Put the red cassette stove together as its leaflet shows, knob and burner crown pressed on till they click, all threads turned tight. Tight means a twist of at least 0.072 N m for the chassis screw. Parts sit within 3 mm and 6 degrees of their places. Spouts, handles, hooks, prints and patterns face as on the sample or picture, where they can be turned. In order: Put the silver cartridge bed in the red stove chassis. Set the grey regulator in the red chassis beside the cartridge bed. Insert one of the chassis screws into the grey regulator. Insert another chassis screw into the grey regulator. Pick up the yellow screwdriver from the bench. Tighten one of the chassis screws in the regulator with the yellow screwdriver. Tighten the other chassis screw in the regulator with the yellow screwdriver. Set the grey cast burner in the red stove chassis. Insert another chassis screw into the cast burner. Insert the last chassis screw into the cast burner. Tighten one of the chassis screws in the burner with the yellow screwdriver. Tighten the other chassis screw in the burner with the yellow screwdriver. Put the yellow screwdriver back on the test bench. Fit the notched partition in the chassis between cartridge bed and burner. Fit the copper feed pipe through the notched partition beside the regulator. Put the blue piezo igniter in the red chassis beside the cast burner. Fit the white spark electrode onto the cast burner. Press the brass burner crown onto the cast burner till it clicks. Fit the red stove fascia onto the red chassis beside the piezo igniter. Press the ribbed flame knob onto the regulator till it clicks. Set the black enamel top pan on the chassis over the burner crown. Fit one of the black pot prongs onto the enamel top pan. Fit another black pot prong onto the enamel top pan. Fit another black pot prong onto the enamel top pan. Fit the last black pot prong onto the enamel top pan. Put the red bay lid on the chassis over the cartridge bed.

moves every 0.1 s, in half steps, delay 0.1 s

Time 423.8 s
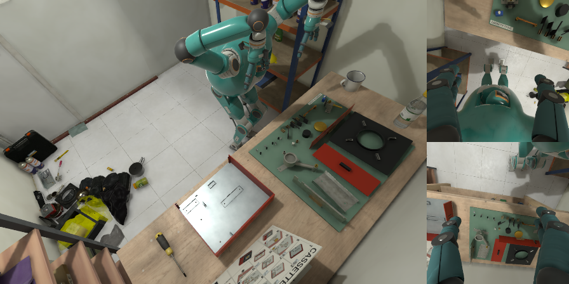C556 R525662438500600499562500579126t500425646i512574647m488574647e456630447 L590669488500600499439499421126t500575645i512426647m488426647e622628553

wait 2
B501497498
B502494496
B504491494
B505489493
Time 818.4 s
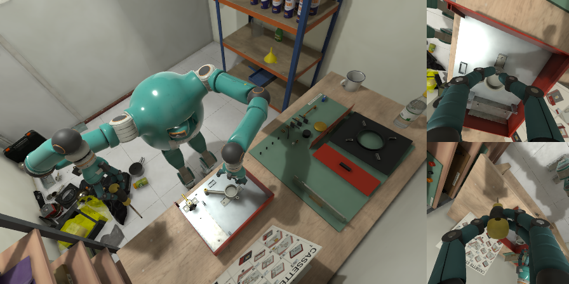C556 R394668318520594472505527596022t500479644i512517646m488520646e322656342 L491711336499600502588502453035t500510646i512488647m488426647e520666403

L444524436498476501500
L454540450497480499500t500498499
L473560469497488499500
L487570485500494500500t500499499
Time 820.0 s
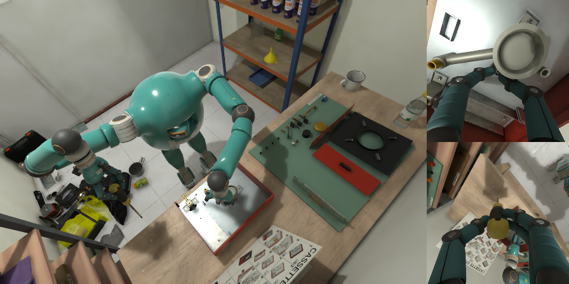C556 R394668318520594472505527596022t500479644i512517646m488520646e322656342 L481730324499600501594502467035t500509645i512488647m488426647e508675393

hold
L498504501
L498508501t500499500
L498512501t500498500
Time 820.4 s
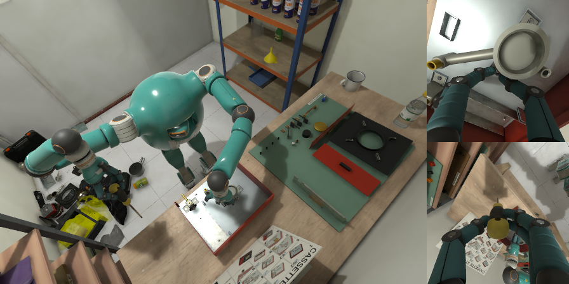C556 R394668318520594472505527596022t500479644i512517646m488520646e322656342 L481730324499600501594502467035t500510645i512488647m488426647e508676393

L500510500
L500506500
Lt500499500
hold
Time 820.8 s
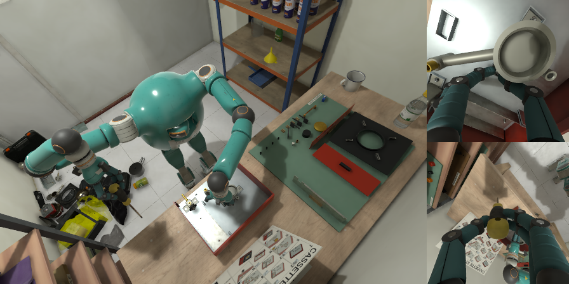C556 R394668318520594472505527596022t500479644i512517646m488520646e322656342 L481732324499600501594502467034t500509645i512488647m488426647e508676393

hold
Lt500501500
hold
hold
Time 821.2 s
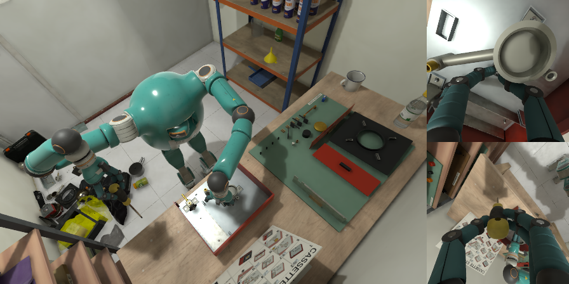C556 R394668318520594472505527596022t500479644i512517646m488520646e322656342 L481732324499600501594502467035t500510646i512488647m488426647e508676393

L500498500500498500500t500499500i500502500
L500498500500496500500
L500498500500490500500
L502498499500486500500t500498499i500502500
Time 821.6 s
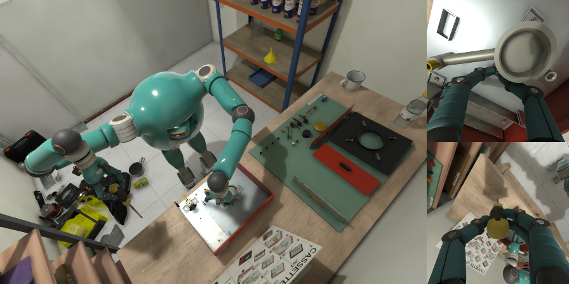C556 R394668318520594472505527596022t500479644i512517646m488520646e322656342 L481732324498600501596502471035t500510646i512489647m488426647e508676393

L502498499500486500500i500503499
L500498500500488500500
L500500500498492501500
L499500498
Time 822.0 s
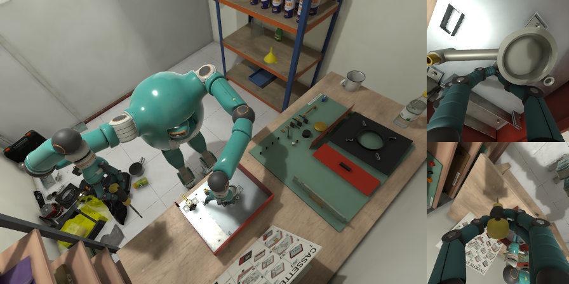C556 R394668318520594472505527596022t500479644i512517646m488520646e322656342 L481731324498600501598502479033t500509645i512489647m488427647e509676394

L497500499500498500500t500501500i500503499m500499500
L497500499
hold
hold
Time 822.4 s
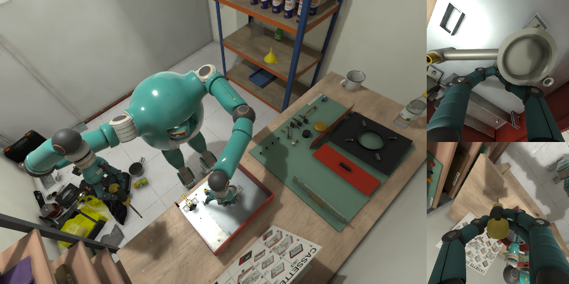C556 R394668318520594472505527596022t500479644i512517646m488520646e322656342 L481731324498600501598502479034t500510646i512490647m488428647e509676394

hold
L497500499500502500500
L497502499500504500500
L497502499500506500500t500498500i500500499m500498499
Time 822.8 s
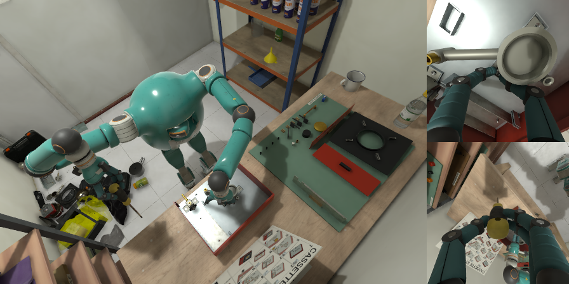C556 R394668318520594472505527596022t500479644i512517646m488520646e322656342 L481731324498600501597502477034t500510646i512490647m488428648e509676394

L497502499500508500500
L498502501500506500500
L500502500500504500500t500498500i500502500m500497499
Lt500498499i500501500
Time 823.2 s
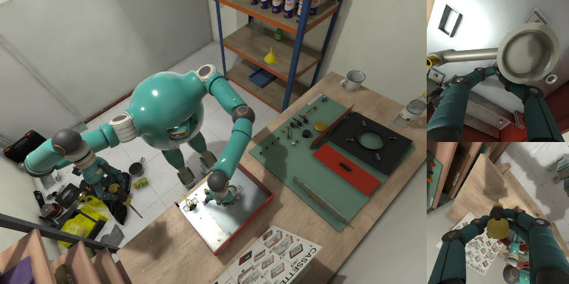C556 R394668318520594472505527596022t500479644i512517646m488520646e322656342 L481732324498600501596502473035t500509646i512489647m488426647e508676393

L500500500500502500500m500499500
hold
Lt500501500i500502500m500501500
hold
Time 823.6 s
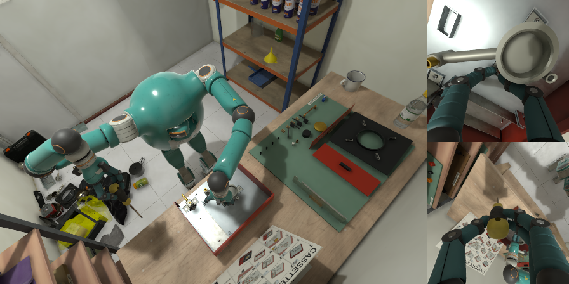C556 R394668318520594472505527596022t500479644i512517646m488520646e322656342 L481732324498600501596502472035t500509645i512489647m488425647e508676393

Li500503499
Lt500501500
hold
Ri500469484m500467483 Lt500499500
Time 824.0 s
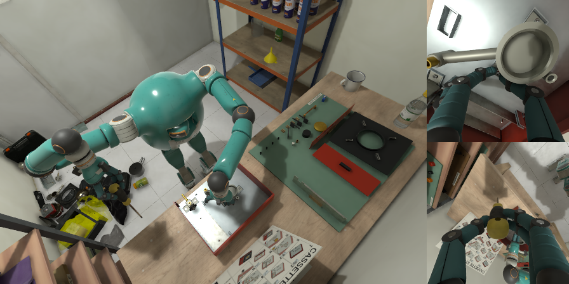C556 R394668318520594472505527596022t500479644i512517646m488520646e322656342 L481732324498600501596502472036t500511646i512490647m488426646e508676393

hold
hold
L501502502
hold
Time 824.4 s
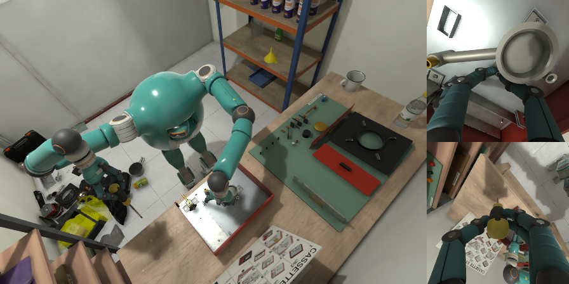C556 R394668318520594472505527596022t500479644i512517646m488520646e322656342 L481732324498600501596502472035t500510646i512490647m488426646e509676393

L500504500
hold
hold
hold
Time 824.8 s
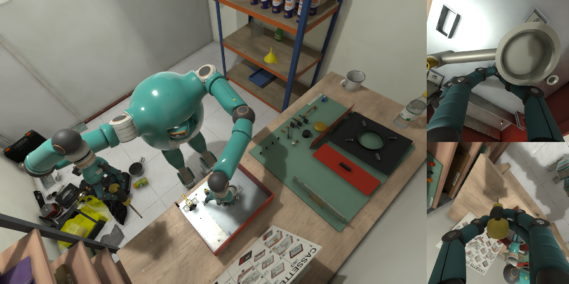C556 R394668318520594472505527596022t500479644i512517646m488520646e322656342 L481732324498600501596502472035t500510646i512490647m488426646e509677393

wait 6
L499500503
hold
L500500500
hold
hold
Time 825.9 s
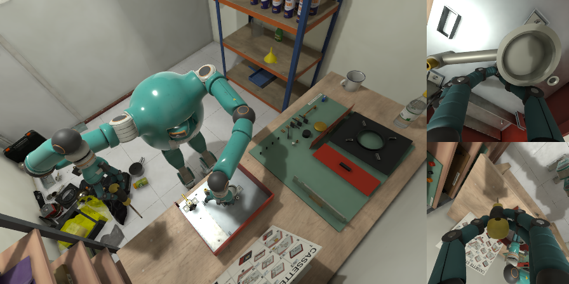C556 R394668318520594472505527596022t500479644i512517646m488520646e322656342 L481732324498600501596502472035t500510646i512490647m488426646e509677394

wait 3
L500502500
hold
L500502500
L500502500
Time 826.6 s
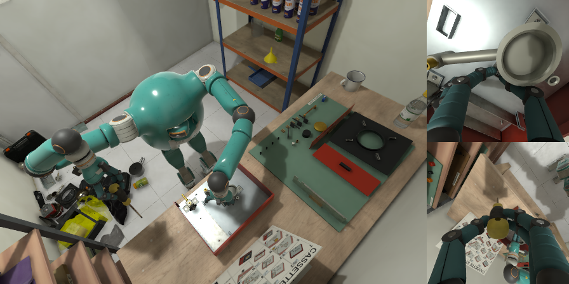C556 R394668318520594472505527596022t500479644i512517646m488520646e322656342 L481733324498600501596502472035t500510646i512490647m488426646e509677393

hold
L500502500t500498499i500501500
Lt500497499
Lt500497498
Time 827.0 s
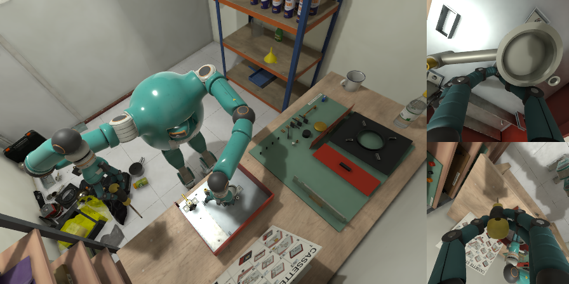C556 R394668318520594472505527596022t500479644i512517646m488520646e322656342 L481733324498600501596502472035t500510646i512490647m488426646e509677393

Lt500497498
Lt500497499
Lt500498500i500502499
hold
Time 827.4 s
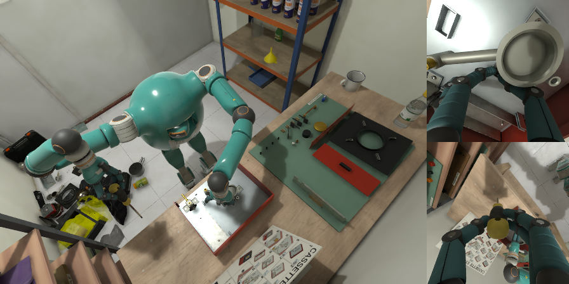C556 R394668318520594472505527596022t500479644i512517646m488520646e322656342 L481733324498600501596502472034t500508645i512489647m488426646e509677393

hold
L500500500499500498500
L500500500497500497500t500501500
L500500500497500497500t500502501i500503499
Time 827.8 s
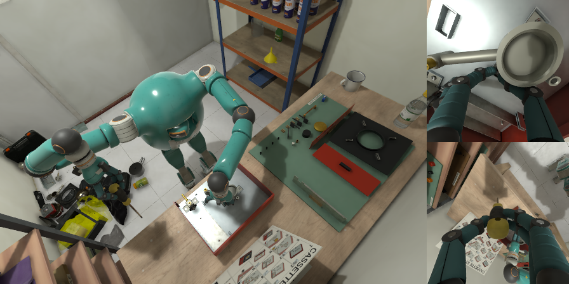C556 R394668318520594472505527596022t500479644i512517646m488520646e322656342 L480733324499600500596501472034t500508645i512489647m488426646e509677394

L500500500497500497500t500503501
hold
Lt500501500
Lt500499499
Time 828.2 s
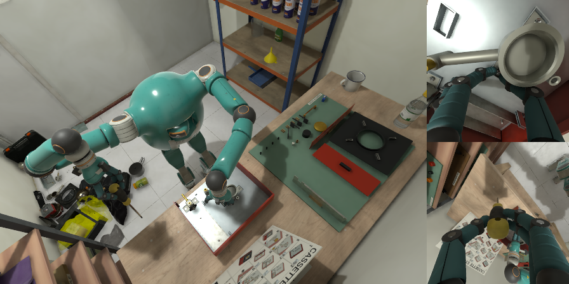C556 R394668318520594472505527596022t500479644i512517646m488520646e322656342 L480733324501600498596499472036t500511646i512490647m488426646e509676394

Lt500498499
Lt500496498
Lt500497499i500501499
Lt500498500
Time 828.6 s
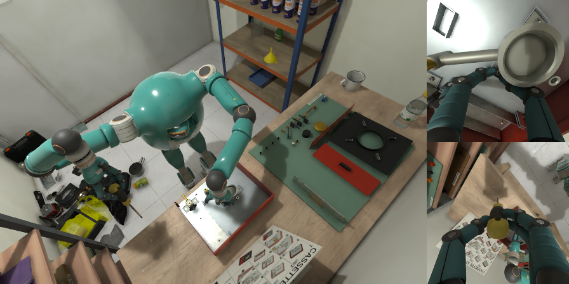C556 R394668318520594472505527596022t500479644i512517646m488520646e322656342 L481733324501600499596499472033t500509645i512491646m488426646e509676394

Lt500500501i500499500
Lt500501501
Li500499501
Lt500501500i500498500
hold
Lt500501500
Li500498500
Lt500501499i500498500
Li500498500
Lt500501499i500498500
Lt500502500i500498501
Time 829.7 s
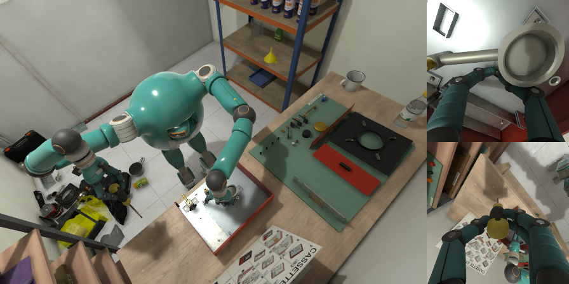C556 R394668318520594472505527596022t500479644i512517646m488520646e322656342 L480733324501600499596499472038t500511645i512486647m488426646e509676394

Lt500503500
hold
Lt500503501i500499500
Lt500503501
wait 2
L500494500
L500488500
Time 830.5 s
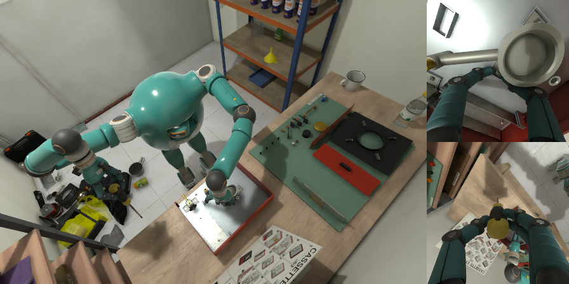C556 R394668318520594472505527596022t500479644i512517646m488520646e322656342 L480733324501600499596499472042t500515646i512486647m488426646e509676394

L500478500
L500472500
L502480499
hold
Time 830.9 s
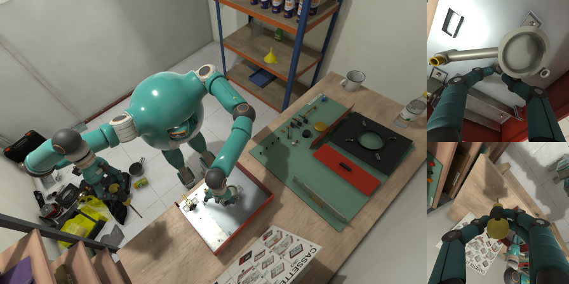C556 R394668318520594472505527596022t500479644i512517646m488520646e322656342 L481728324501600498596499472042t500515646i512485647m488426646e509674394

hold
hold
R509500501500490500500 L498486501
R520500504503476501500 L501470502
R538502507503456503500 L504450507498500501500
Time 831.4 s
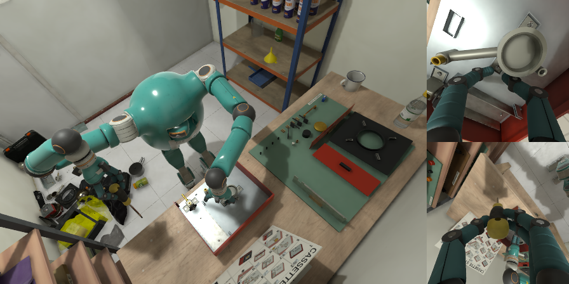C556 R395668318522594474500527596022t500479644i512517646m488520646e323656341 L480726324501600499596499472042t500515646i512485647m488426646e509672394

R558504511504436505500 L509436516496502501500
R571504513506422506500 L519440534492506502500
R578504514504416507500e555478468 L530454553489508504500
R581504516502414508500 L539466567485508505500
